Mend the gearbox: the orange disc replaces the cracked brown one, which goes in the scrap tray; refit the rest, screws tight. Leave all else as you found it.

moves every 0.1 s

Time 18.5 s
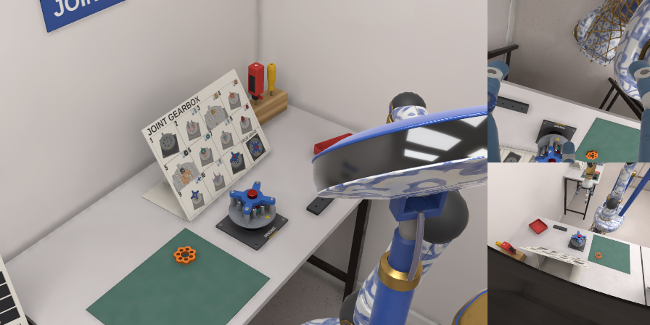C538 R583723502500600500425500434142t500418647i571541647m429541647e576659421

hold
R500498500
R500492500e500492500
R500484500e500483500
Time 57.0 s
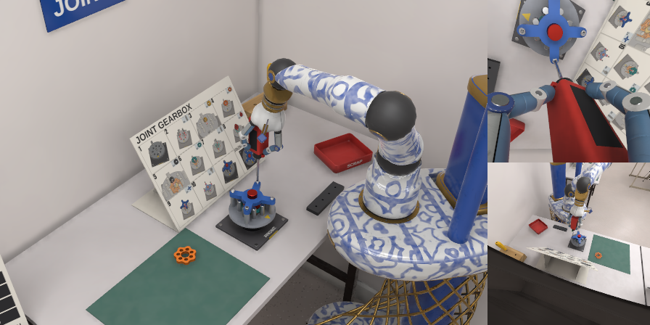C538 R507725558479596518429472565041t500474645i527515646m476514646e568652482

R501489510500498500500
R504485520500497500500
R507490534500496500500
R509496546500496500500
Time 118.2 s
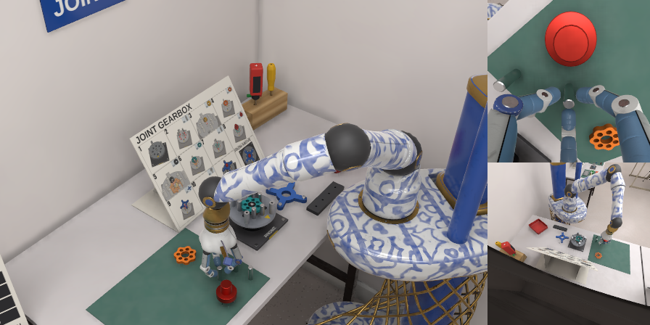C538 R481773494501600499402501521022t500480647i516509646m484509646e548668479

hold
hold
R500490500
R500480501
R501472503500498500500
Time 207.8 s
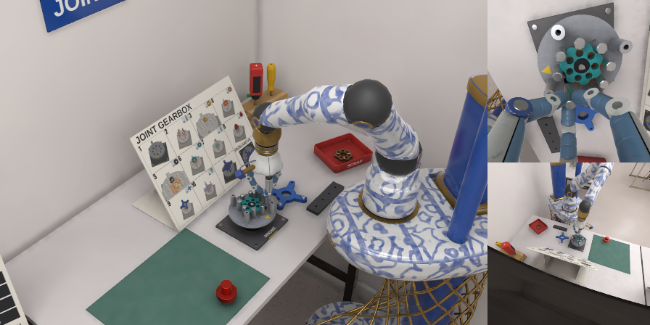C538 R511755546499600505481495598007t500490646i511506646m490506646e558650490

R500509500
R501509500
R500509500
R500509500
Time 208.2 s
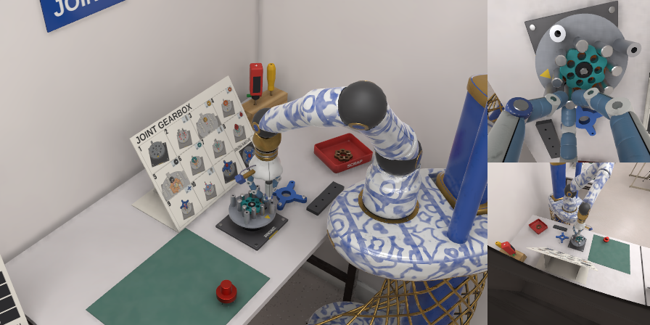C538 R511759545500600505481495598007t500490646i511506646m490506646e556651491

R500509500
R501509500
hold
hold
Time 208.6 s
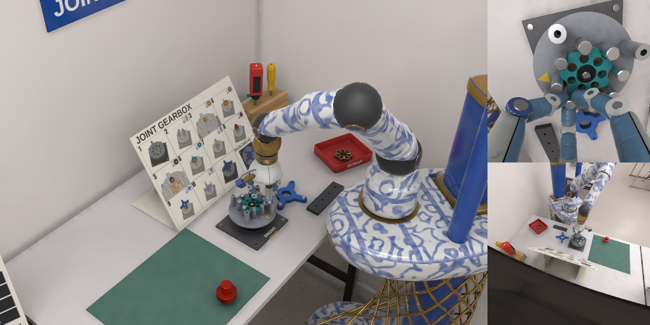C538 R511762545499600505481495598007t500490646i511506646m490506646e554652491

hold
R500500500t500509496i488493493m513494493
Rt500500499i499500500m501500500
Rt500499500i501500500m499500500
Rt500499500i501501500m499501500
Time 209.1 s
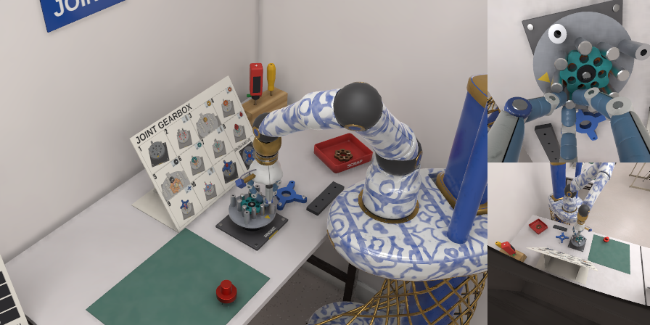C538 R511762545499600505481495598010t500489646i512507646m488507647e554652491

Rt500498499i501501499m499501499
Rt500498499i502501499m498501499
Rt500493500i505503500m495503500
hold
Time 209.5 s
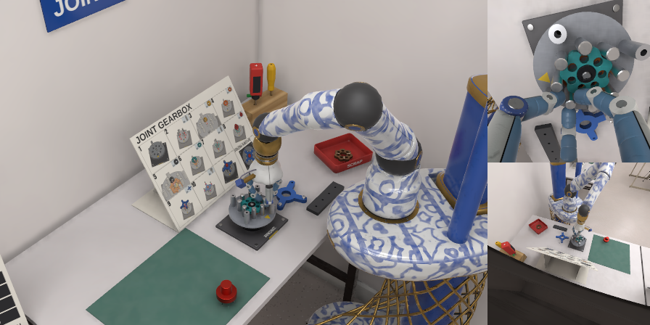C538 R511762545499600505481495598013t500487645i513508646m487507646e554652491

Ri503501501m497502501
Rt500497501
Rt500498501
Rt500498501
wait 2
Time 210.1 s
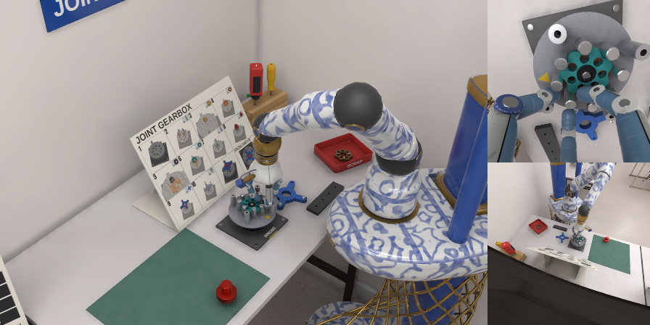C538 R511762545499600505481495598024t500480647i517509647m483510647e554652491

R500490500
R499481498500498500500t500497500i502502500m498501500e512496496
R495478487500493500500t500492500i506504500m493504500
R490481474499489499500t500493500
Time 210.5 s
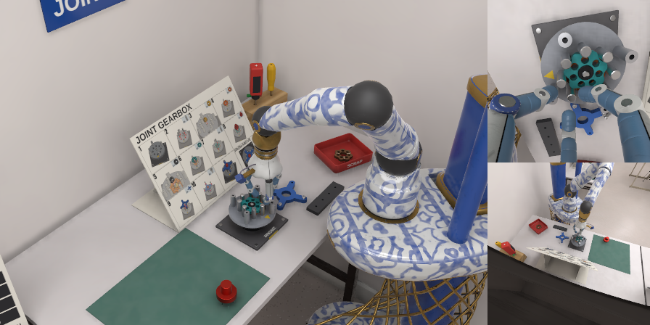C538 R510755542499600505475495597032t500475647i520512647m480512647e559651490

R486489462499487499500t500496500m495503500
R483498455499487499500
R482504451499488499500
R482505451499488500500e504510485
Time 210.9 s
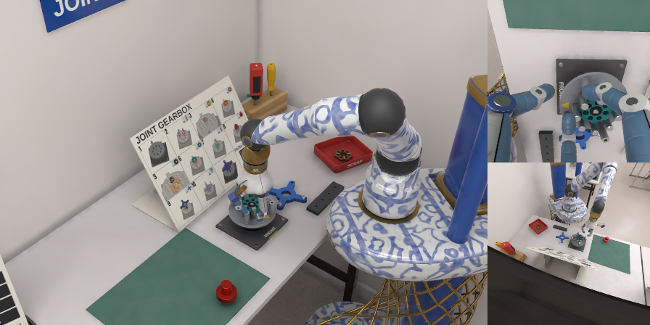C538 R503754523500600504458496591038t500473647i523513647m477514647e564652485

R482505451498487500500e503511485
R482505451498487500500
R481505451498488500500
R482505452498488500500
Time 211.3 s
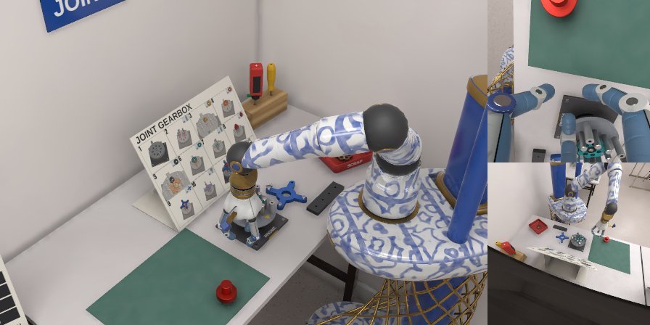C538 R495756503500600503442497581038t500473647i523513647m477514647e565657479

R482505452498488500500
R482506452498488500500
R482508454498488500500e492518488
R484510459498489500500
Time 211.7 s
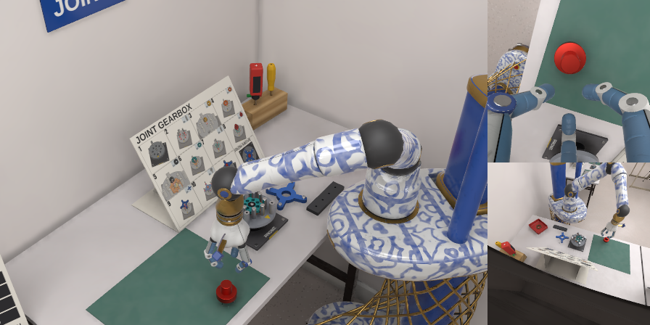C538 R488759483500600502429499570038t500473647i523513647m477514647e563663474

R489514473498491500500
R495516487499493500500
R498511497
hold
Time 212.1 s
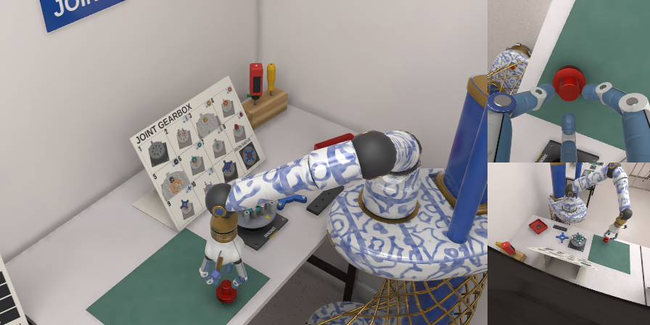C538 R486764478500600501423500564038t500473647i523513647m477514647e560668472

hold
R500499500499500500500
R500500500
R500505500
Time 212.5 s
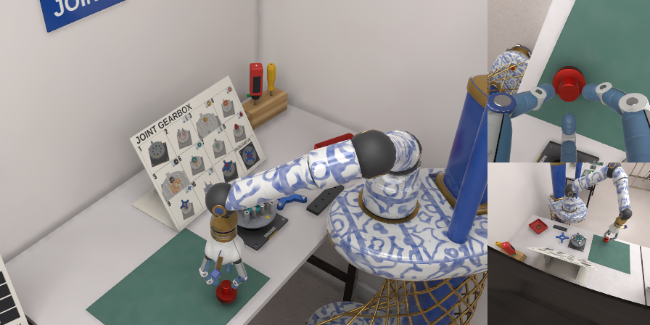C538 R486764478500600500423500564038t500473647i523513647m477514647e559667472

R500511500
R500514500
R500514500
R500512501
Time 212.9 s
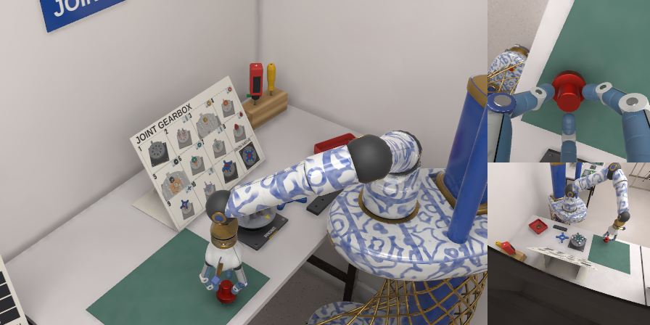C538 R486770477500600500423500564038t500473647i523513647m477514647e558670471

R500509500
hold
R500501500
hold
Rt500506500i496497500m505497500
